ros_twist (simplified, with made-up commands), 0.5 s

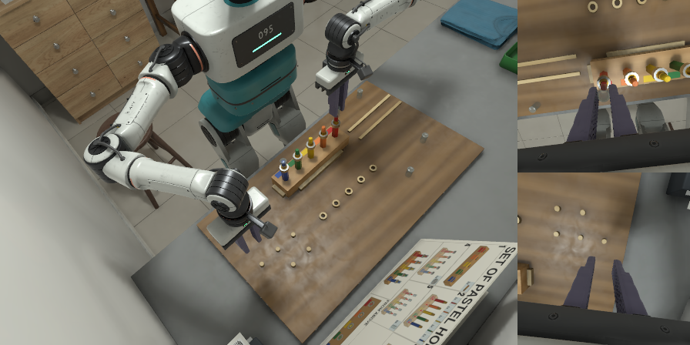R 493 -359 175, 0 0 -100, 6 -100 0, 28. L 347 71 182, 0 0 -100, 6 -100 0, 18. Base. Camera 809 -448 970, -48 24 -84, 62 77 -14

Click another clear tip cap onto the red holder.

right_twist: {linear: {x: 0.000, y: 0.000, z: 0.000}, angular: {x: 0.00, y: 0.00, z: 0.00}}
right_gripper: {position: 0.028}
left_twist: {linear: {x: 0.007, y: 0.000, z: -0.006}, angular: {x: -0.02, y: 0.25, z: 0.00}}
left_gripper: {position: 0.010}
cmd_vel: {linear: {x: 0.000, y: 0.000}, angular: {z: 0.000}}
